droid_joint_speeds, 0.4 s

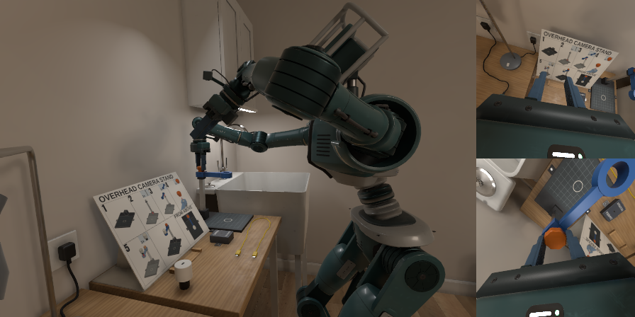R joints 80 27 -46 48 -125 111 147, 617 -318 1007, 2 0 -100, -69 72 -1, 39. L joints 112 50 -81 123 -108 83 65, 484 153 1168, 74 -12 -67, -15 -99 0, 36. Torso joints 373. Base. Camera 297 817 1169, 12 -99 -11, -99 -12 -5

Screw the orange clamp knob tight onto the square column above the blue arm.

[0.01, -0.01, -0.01, -0.02, -0.01, 0.00, -0.01, 0.51, 0.00, 0.00, 0.00, 0.00, 0.00, 0.00, 0.00, 0.67, 0.000, 0.000, 0.000, 0.000]
